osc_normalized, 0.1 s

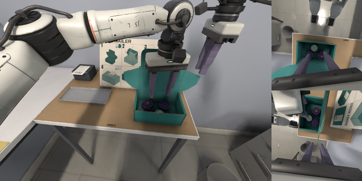R 571 -188 225, -1 0 -100, 100 7 -1, 30. L 474 -31 149, 0 0 -100, -31 95 0, 59. Head 10 41. Camera 153 14 437, 74 13 -66, 17 -99 0

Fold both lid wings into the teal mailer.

[0.003, 0.004, -0.001, 0.000, 0.000, 0.000, 0.54, -0.003, 0.061, 0.056, 0.013, -0.002, 0.108, 0.08, 0.000, 0.000]
